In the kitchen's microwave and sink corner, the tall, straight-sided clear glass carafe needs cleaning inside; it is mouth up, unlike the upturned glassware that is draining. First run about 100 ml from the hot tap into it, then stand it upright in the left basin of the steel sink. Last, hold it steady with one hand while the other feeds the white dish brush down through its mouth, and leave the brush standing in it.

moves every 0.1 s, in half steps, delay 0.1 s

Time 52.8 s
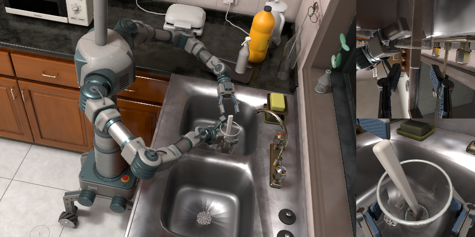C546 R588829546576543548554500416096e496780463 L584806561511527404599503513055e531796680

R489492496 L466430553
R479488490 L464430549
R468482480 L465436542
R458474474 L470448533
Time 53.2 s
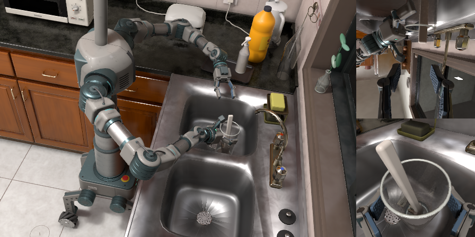C546 R585827544576543548554500416096e493778460 L577791573512527404599503513055e526786693

R451466469 L478464522
R444454465 L488478511
R442446464 L495490503
R442444464
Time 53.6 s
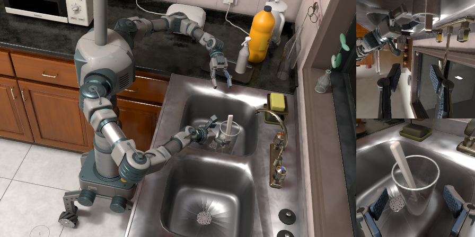C546 R576821538577543548553500415096e485774454 L573785578511527404599503513055e524783697

R448446468
R459454476
R472466485500500500500
R485480492
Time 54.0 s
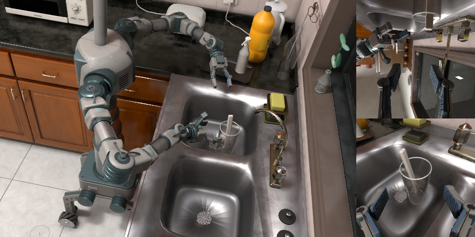C546 R565810531577542548553500415096e473765447 L573785578511527404599503512055e524784697

R492492497
hold
R498496501
hold
